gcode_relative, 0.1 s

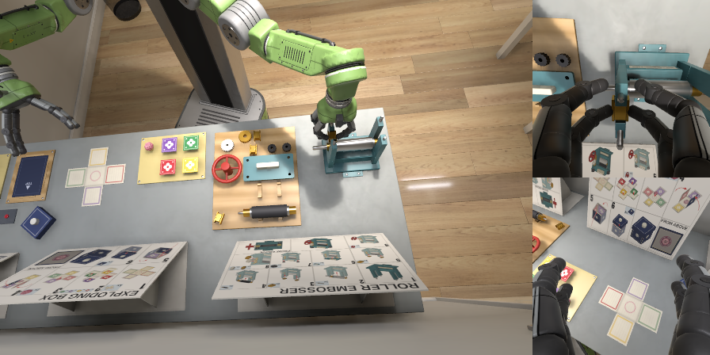R 567 -45 265, 55 56 -62, 74 -67 5, 126, tips 18 -74 147, 18 74 147, -18 74 147, -18 -74 147. L 295 651 146, 1 -1 -100, -36 93 -2, 30, tips 19 23 147, 18 -23 146, -18 -17 145, -18 16 146. Base. Camera 711 693 918, -29 -21 -94, -31 94 -12

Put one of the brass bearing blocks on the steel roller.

T2 G91 G1 X0.5 Y-1.0 Z-10.0 A-1.0 B-0.5 C0.0 S30.1
